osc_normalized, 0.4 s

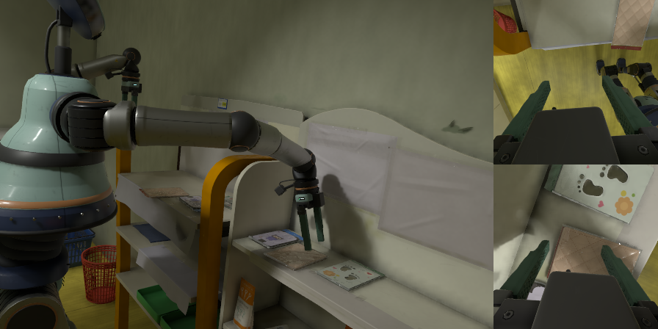R 603 -388 946, 10 -28 -95, -95 -31 -1, 80. L 370 405 1186, 0 0 -100, 0 -100 0, 80. Camera -192 -1009 1321, 63 75 -18, 78 -62 11

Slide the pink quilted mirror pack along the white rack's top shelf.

[-0.092, 0.047, -0.028, 0.324, 0.017, -0.233, -1.00, 0.000, 0.000, 0.000, 0.000, 0.000, 0.000, -1.00]
